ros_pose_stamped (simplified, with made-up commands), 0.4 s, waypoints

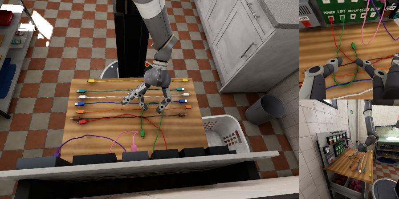R 553 17 886, 65 -19 -73, -29 -96 0, 37, tips 0 -32 176, 30 124 158, 0 28 177, -30 124 157. Camera 862 -120 1565, -45 17 -88, 16 98 11
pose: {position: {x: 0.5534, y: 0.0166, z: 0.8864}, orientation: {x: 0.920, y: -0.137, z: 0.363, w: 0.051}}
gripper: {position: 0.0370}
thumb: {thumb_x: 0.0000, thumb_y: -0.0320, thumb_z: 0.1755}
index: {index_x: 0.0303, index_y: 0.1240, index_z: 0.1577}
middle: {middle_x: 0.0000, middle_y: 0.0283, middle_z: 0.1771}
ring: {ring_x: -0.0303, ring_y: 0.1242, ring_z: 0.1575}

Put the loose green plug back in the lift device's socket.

pose: {position: {x: 0.5780, y: -0.0177, z: 0.8716}, orientation: {x: 0.919, y: -0.148, z: 0.362, w: 0.051}}
gripper: {position: 0.0280}
thumb: {thumb_x: 0.0000, thumb_y: -0.0260, thumb_z: 0.1752}
index: {index_x: 0.0303, index_y: 0.1242, index_z: 0.1565}
middle: {middle_x: 0.0000, middle_y: 0.0223, middle_z: 0.1772}
ring: {ring_x: -0.0303, ring_y: 0.1244, ring_z: 0.1562}
